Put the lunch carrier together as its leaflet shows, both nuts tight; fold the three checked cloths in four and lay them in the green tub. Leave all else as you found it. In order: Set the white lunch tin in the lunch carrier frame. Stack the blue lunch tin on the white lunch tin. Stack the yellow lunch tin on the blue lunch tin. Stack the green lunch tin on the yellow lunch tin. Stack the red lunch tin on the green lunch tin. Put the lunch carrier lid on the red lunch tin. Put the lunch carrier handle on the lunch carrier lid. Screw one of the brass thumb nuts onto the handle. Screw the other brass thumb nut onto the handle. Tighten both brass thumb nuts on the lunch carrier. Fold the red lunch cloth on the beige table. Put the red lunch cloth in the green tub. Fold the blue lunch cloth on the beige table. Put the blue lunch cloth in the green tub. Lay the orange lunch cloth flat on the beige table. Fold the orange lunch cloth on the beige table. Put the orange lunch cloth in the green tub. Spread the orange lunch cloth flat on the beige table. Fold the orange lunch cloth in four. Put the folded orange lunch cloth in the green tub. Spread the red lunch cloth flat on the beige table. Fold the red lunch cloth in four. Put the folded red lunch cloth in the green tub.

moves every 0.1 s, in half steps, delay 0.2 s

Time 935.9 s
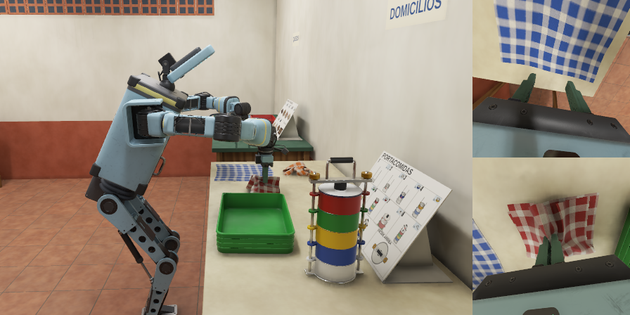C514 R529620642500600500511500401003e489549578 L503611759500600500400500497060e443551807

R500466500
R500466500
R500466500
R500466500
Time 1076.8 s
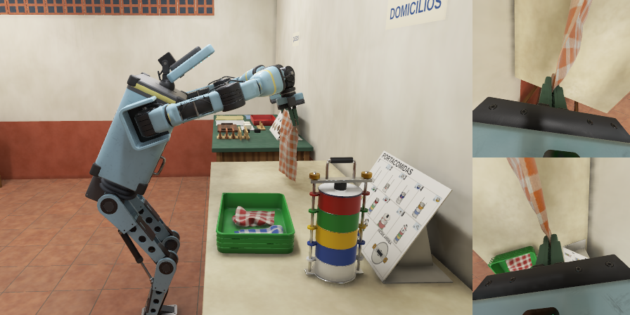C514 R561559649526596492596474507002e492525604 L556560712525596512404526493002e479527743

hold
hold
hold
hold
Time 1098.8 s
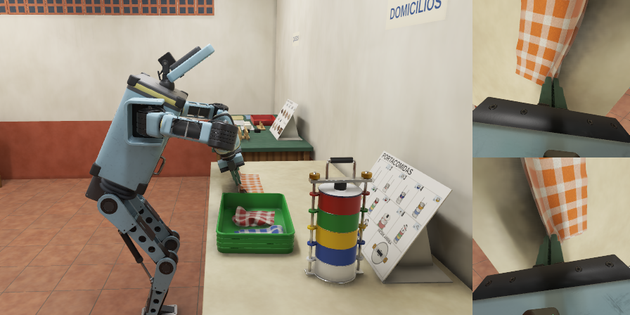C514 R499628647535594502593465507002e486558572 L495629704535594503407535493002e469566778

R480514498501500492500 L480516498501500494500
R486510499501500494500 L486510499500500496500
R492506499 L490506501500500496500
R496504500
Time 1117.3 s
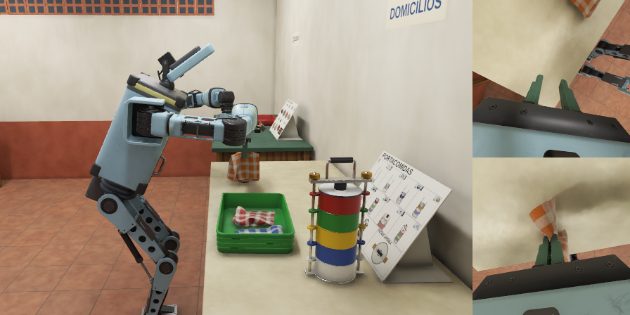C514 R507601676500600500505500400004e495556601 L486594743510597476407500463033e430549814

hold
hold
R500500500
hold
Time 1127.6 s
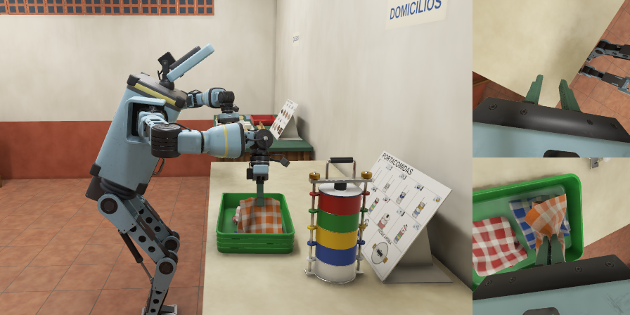C514 R517608536500594465500465406004e444552534 L486593743510597476407500463033e430549814

R499520526496500500500
R499520526496500500500
R499522526496500500500
R499522526496500502500
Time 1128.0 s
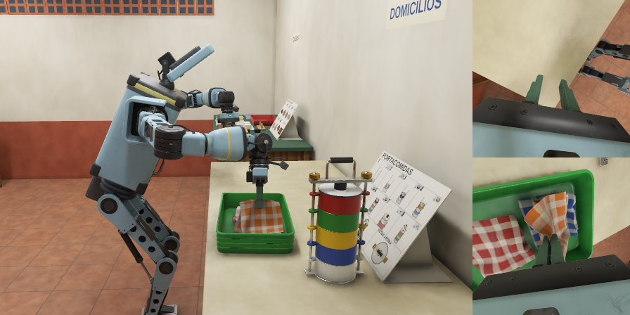C514 R517613543500593462500462407004e447554535 L486593743510597476407500463033e430549814

R499522526496500502500
R500522524496500500500
R500522522496500500500
R500522522494500499500e515502508
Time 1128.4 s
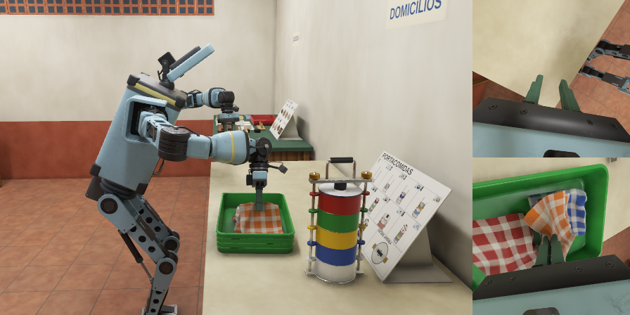C514 R517617548500591459500459409004e450556537 L486593743510597476407500463033e430549814

R500520522494500499500
R502516520494500499500
R500514516494500501500
R499514514496500502500
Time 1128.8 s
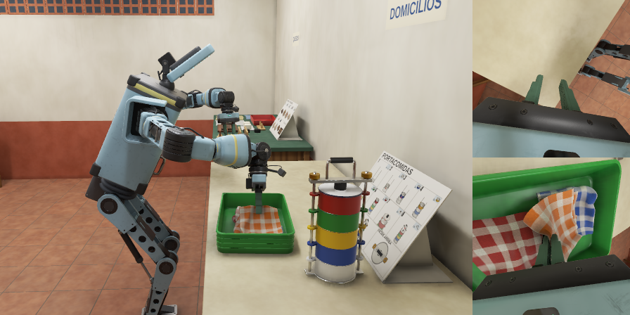C514 R517622553500589455500455411004e453557539 L486593743510597476407500463033e430549814

R499510510
R499506506498500500500
hold
hold
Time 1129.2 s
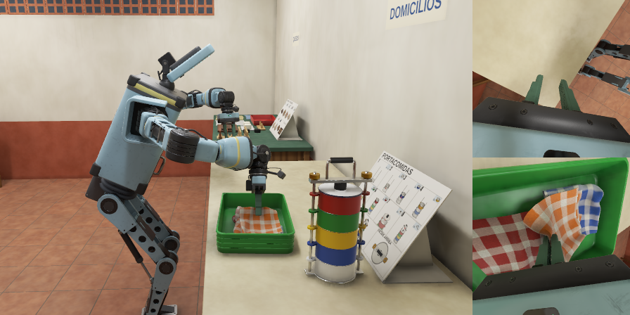C514 R517624555499588453500453412004e455558540 L486593743510597476407500463033e430549814

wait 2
R502498502500500500527
R501498506
R501496510
R499496510
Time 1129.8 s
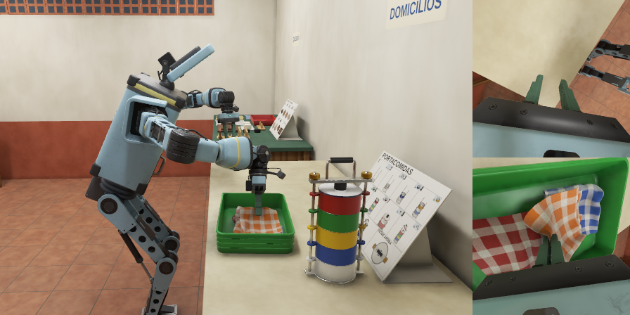C514 R517624555499588453500453412015e456558540 L486593743510597476407500463033e430549814

R499494508
R499494508
R501490510
R501486514
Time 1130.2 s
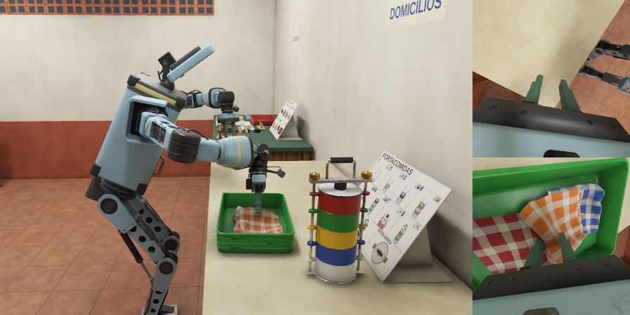C514 R517623557500588453500453412031e456558540 L486593743510597476407500463033e430549814

R500482518
R500480520
R500478520502500500500
R500476516504500500500
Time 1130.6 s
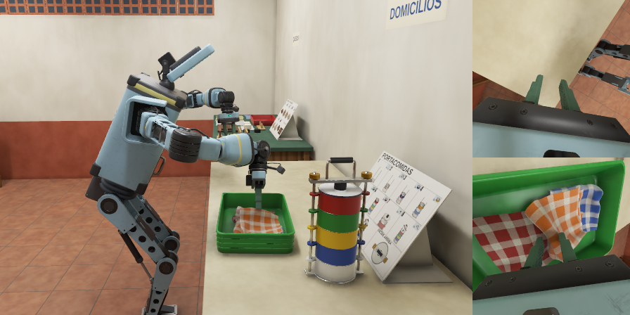C514 R517620560500588453500453412031e457558541 L486593743510597476407500463033e430549814

R501476506510500499500
R503474494518500500500
R504472482526500501500
R503470474532502501500
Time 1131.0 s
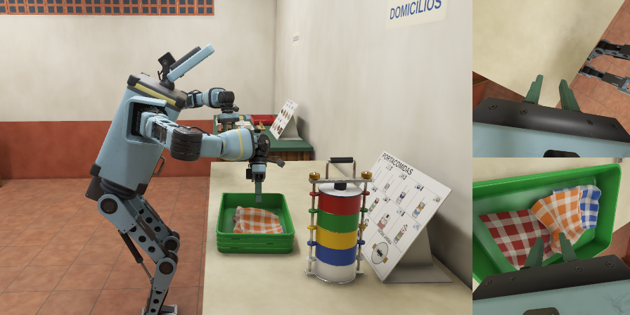C514 R517614563500591458500458409031e456556540 L486594743510597476407500463033e430549814

R503468470534502500500
R505468470534500500500
R505470474530500499500
R504474478526500499500
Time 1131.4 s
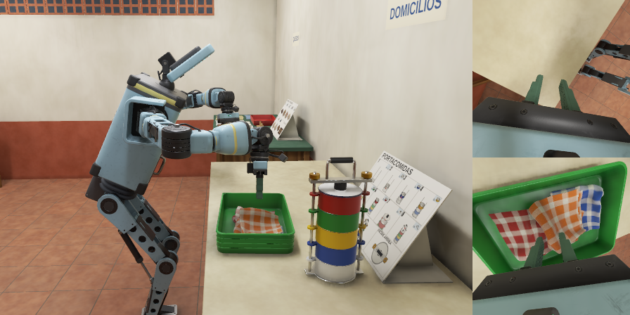C514 R518608558499598481500481402031e448553536 L486593743510597476407500463033e430549814

R502482484518500500500
R501488490512500499500
hold
hold
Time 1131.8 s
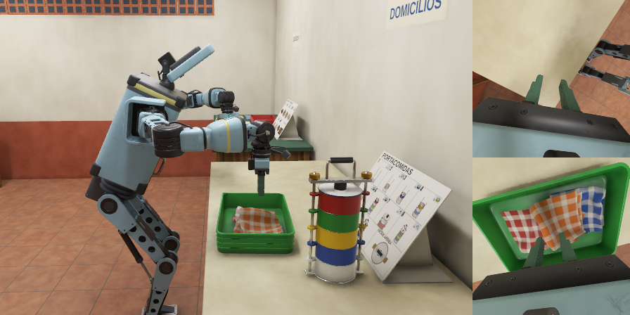C514 R519603554500600498500498400031e445552534 L486593743510597476407500463033e430549814

hold
R500506500
R498512502500500500518
R495522508
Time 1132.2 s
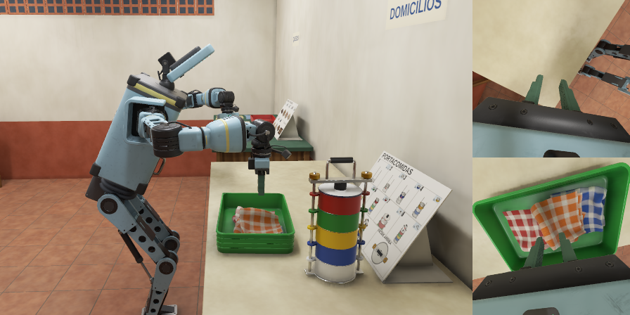C514 R519603553500600500500500400031e445552534 L486593743510597476407500463033e430549814

R495530512
R495536514
R495542514
R495544514
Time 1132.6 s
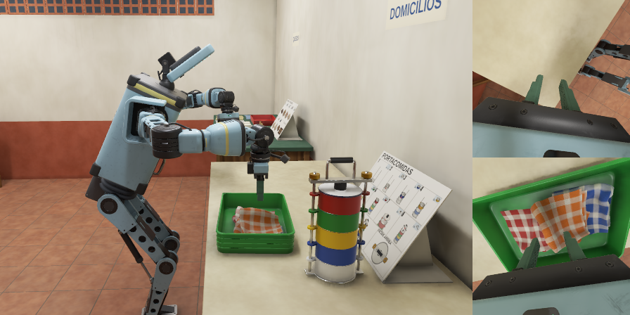C514 R518609555500600499500499400049e444553534 L486593743510597476407500463033e430549814

R495540512e502500500
R497536508
R500532504500500500500
R498532500
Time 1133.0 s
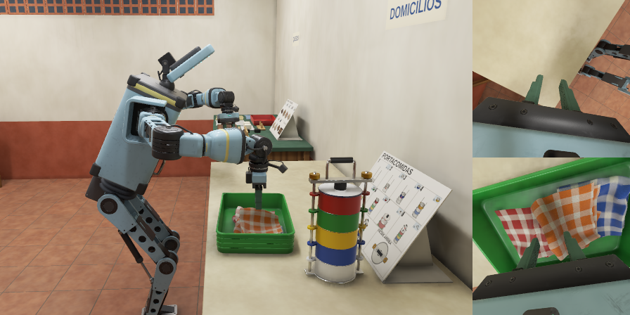C514 R517618558500600499500499400049e445554534 L486594743509597476407500463033e430550814

R500530500
R500528500
R500524500
R500516500
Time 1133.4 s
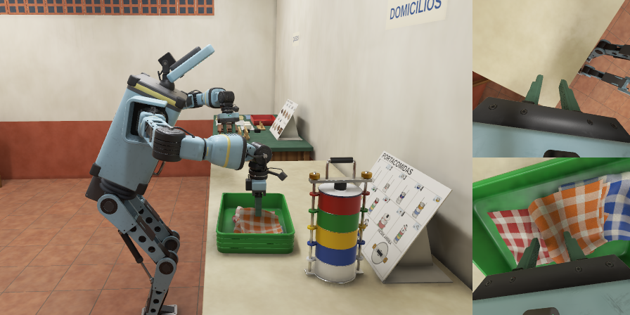C514 R517624558500600499500499400049e445556535 L486593743510597476407500463033e430550814

R500510500
hold
hold
R500500500500500500482
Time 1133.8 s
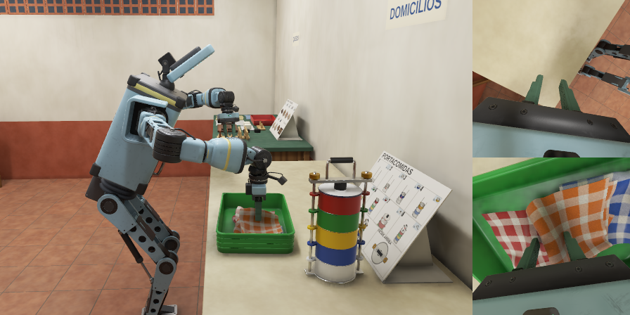C514 R517627558500600499500499400049e446556535 L486593743510597476407500463033e430550814

hold
hold
hold
hold
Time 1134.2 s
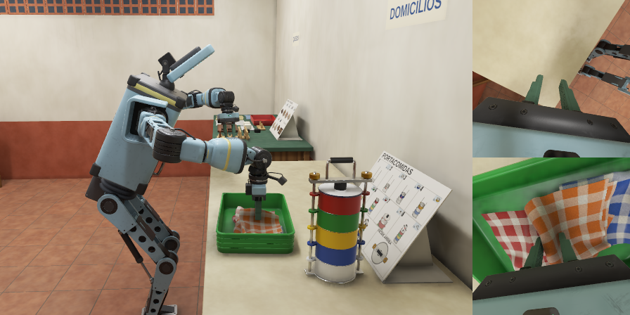C514 R517627558500600499500499400031e446556535 L486593743510597476407500463033e430550814

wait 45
R500500500500500500490
R500500500500500500490
R500500500500500500490
R500500500500500500490
R500500500500500500490
R500500500500500500503
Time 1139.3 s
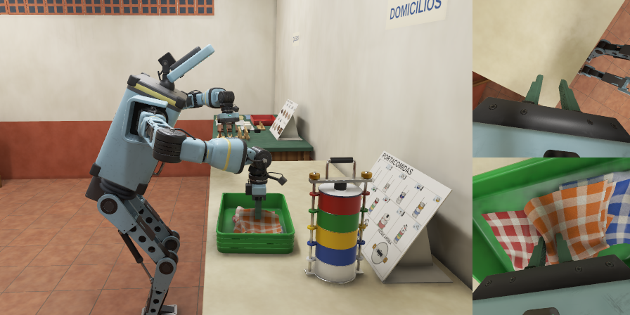C514 R517627558500600499500499400014e446556535 L486593743510597476407500463033e430550814

R500500500500500500495
R500500500500500500493
hold
hold
